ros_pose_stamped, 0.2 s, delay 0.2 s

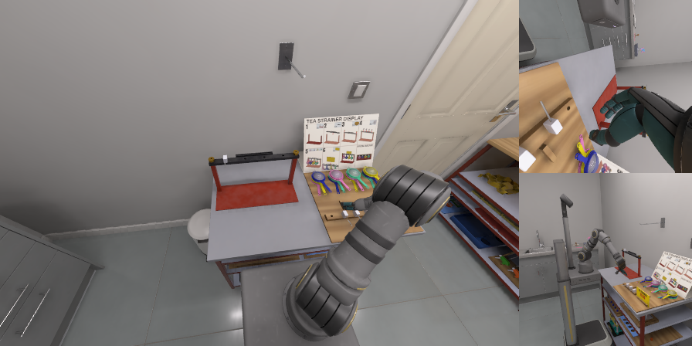R 344 -268 956, 57 1 -82, 1 100 2, 33, tips 13 17 104, 18 62 105, 4 62 105. Base. Head -8 47. Camera 18 147 1554, 68 -9 -73, -14 -99 0
pose: {position: {x: 0.3440, y: -0.2681, z: 0.9563}, orientation: {x: 0.006, y: 0.955, z: 0.007, w: 0.296}}
gripper: {position: 0.0328}
thumb: {thumb_x: 0.0128, thumb_y: 0.0168, thumb_z: 0.1045}
index: {index_x: 0.0177, index_y: 0.0620, index_z: 0.1050}
middle: {middle_x: 0.0038, middle_y: 0.0624, middle_z: 0.1048}
base: {forward: 0.0000, left: 0.0000, turn_left: 0.000}
head: {pan: -0.139, tilt: 0.821}

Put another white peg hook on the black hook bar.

pose: {position: {x: 0.3314, y: -0.2867, z: 0.8979}, orientation: {x: 0.011, y: 0.953, z: -0.003, w: 0.302}}
gripper: {position: 0.0331}
thumb: {thumb_x: 0.0130, thumb_y: 0.0169, thumb_z: 0.1045}
